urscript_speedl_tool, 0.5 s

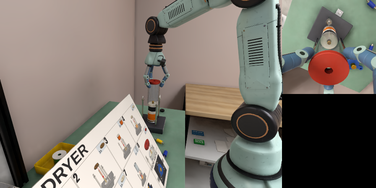R 67 219 739, 1 100 0, -97 1 25, 52, tips 0 -34 146, 29 17 146, -30 17 146. Base. Camera 448, 1 35 94, 100 -3 0

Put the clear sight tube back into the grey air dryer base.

speedl(in_tool([0.000, 0.000, 0.021, 0.00, 0.00, 0.00]), a=5)
rq_move(188)
set_thumb([0.000, 0.000, 0.000])
set_index([0.000, 0.000, 0.000])
set_middle([0.000, 0.000, 0.000])
set_base([0.000, 0.000, 0.000])
